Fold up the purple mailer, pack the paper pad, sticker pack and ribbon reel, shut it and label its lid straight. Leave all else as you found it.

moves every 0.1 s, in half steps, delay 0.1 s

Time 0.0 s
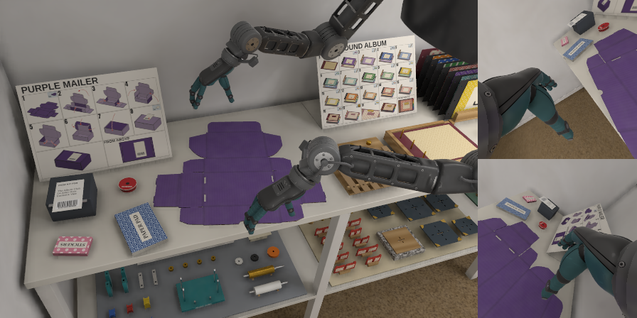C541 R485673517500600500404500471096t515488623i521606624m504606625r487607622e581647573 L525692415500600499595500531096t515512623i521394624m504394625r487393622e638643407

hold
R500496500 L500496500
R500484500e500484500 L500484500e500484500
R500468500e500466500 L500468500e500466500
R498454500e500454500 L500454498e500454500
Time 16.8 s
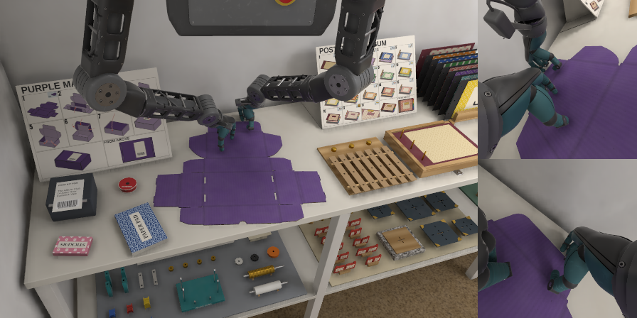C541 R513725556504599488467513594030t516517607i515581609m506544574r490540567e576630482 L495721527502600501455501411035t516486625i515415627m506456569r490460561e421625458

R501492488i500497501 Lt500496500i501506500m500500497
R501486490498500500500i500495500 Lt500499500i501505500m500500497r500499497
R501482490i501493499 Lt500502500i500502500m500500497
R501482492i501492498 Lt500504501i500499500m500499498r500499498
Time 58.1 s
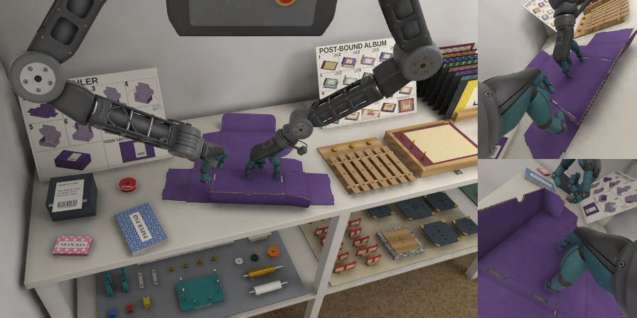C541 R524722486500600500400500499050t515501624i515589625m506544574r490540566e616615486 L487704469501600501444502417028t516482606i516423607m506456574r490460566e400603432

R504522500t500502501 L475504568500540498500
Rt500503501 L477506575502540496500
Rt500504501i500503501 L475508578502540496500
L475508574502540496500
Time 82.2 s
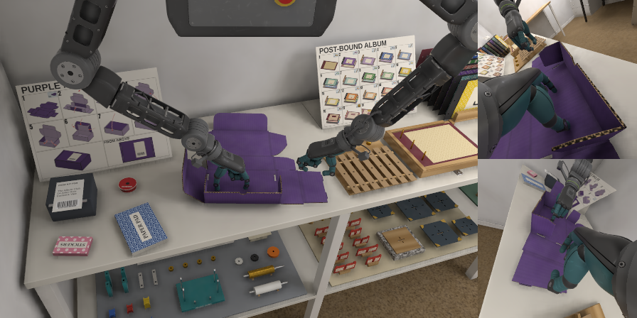C541 R568715478493600502402492518027t516518607i516576608m506544574r490540566e639590480 L501721472501600500400501493049t515498624i515410625m507457574r490460566e404620474

R532568502
R512542499
R504528498498500498500
R502524500
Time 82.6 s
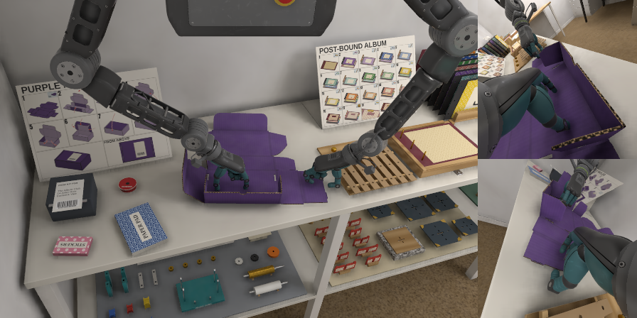C541 R571726478492600502402492517027t516518607i516576608m506544574r490540566e634598484 L501721472501600500400501493049t515497624i515410626m507457574r490460566e404619474

R500516502
R500512502 Li501493499
hold
Rt501498501 Li501492499
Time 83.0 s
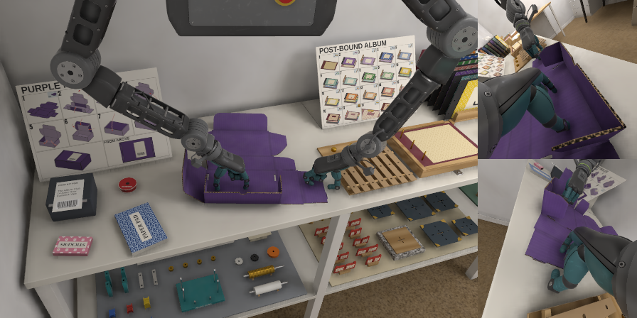C541 R572727478493600501402493517026t516519606i516576607m506544574r490540566e633598484 L501721472501600500400501493049t515498624i515410626m507457574r490460566e404619474

R498510502 Lt500496501
R488506503i500500501 Lt500495501
R478502506500498502500
R474502506 Li500501500
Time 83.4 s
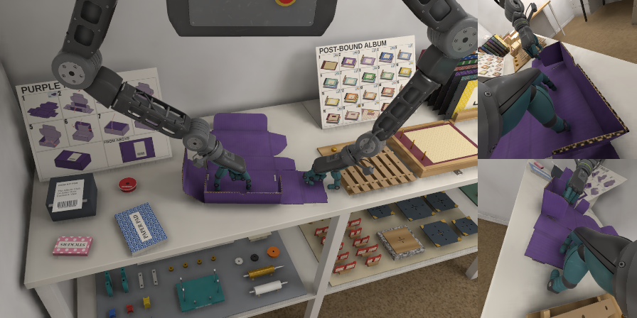C541 R570726478494600501402494517028t516517607i516576608m506544574r490540566e633598484 L502721472500600500400500493054t515499624i516404625m507457574r490460566e404620474

R478502504 Lt501493500i500503500
R488502501i500501500 Li499505500
Lt500492500i499506500
R492496499 Li499507501
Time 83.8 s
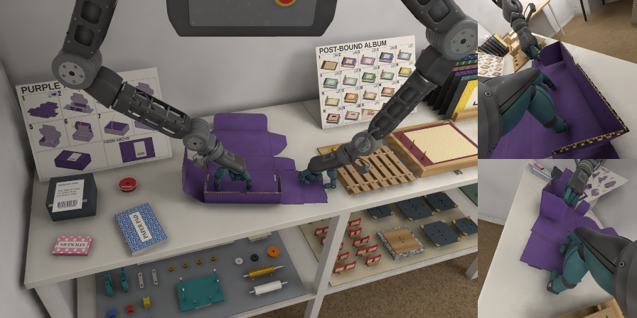C541 R568726479493600501402493516029t516516607i516576608m506544574r490540566e633599484 L502721472500600500400500493054t515500624i515404624m507457574r490460566e405620474

R492488497 Lt501491501i500508501
R492480497t500501499 Lt501491501i500509502
R494484500t500502499 Lt501490501i500510502
R494492500t501502498 Li500510502
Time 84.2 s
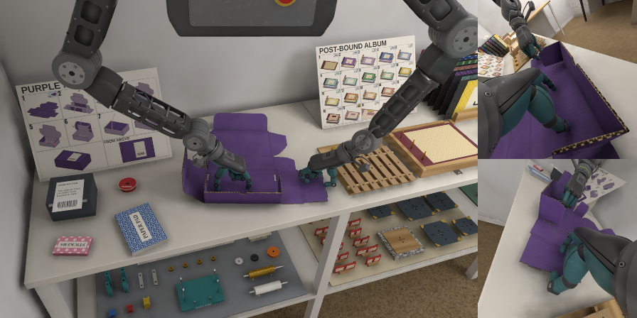C541 R568724478493600501402493516030t516516607i516577608m506544574r490540566e634598484 L502721472500600500400500493054t515500624i515405625m507457574r490460566e405620474

Rt501503498 Lt501489501i500511501
R498500500500500500500 L498500500500500500500t501488501
Li500512501
Rt500501499 Lt500495501
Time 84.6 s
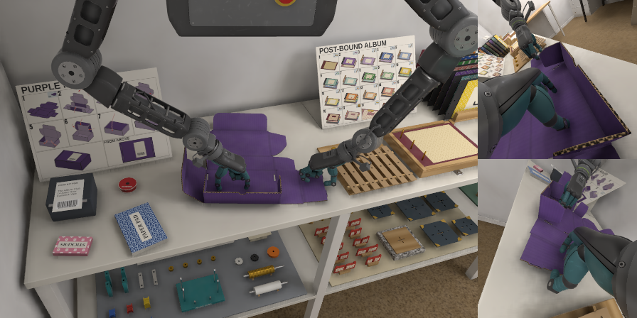C541 R568724479493600501402493516026t517519606i516577608m506544574r490540566e634597484 L502721472500600500400500493040t516491625i515414626m507457574r490460566e404620474

Rt500499501 Lt499503500i500499500
Rt499498501 Lt499505500
R500500500 Lt499506499i500496499
R494486500 L494512502t500506499i501496499
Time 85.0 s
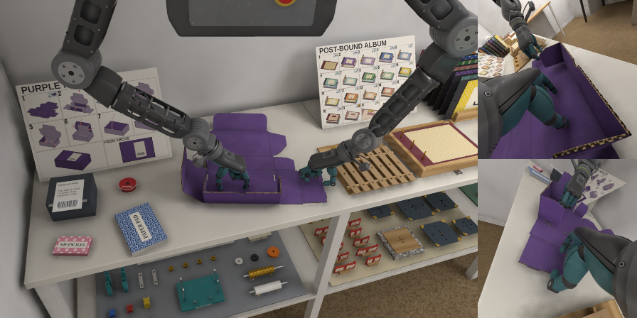C541 R568723478493600501402493516028t516518607i516577608m506544574r490540566e635597484 L502721472501600500400501493043t515493625i515413626m507457574r490460566e404620474

R486470499500500502500 L492522503502500502500t500506499i500496499
R478460499 L490524503i500497500
R472460500 Lt500504500
R460462499 Li500496501
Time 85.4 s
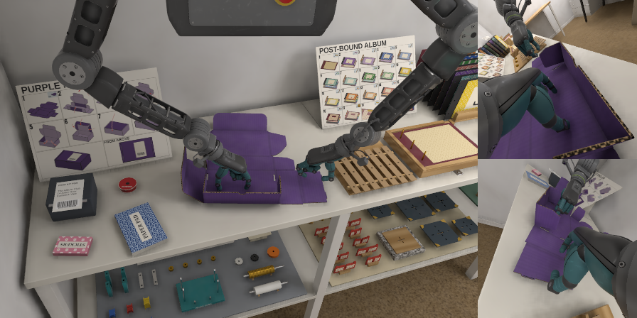C541 R564717478492600501402492516028t516517607i516577608m506544574r490540566e637594482 L502721472501600500400501493047t515496624i515412625m507457574r490460566e405620474

R458466499 Li500495500
R470478500 Lt500504500
Li500494500
R498498502502502500500 Li500494500
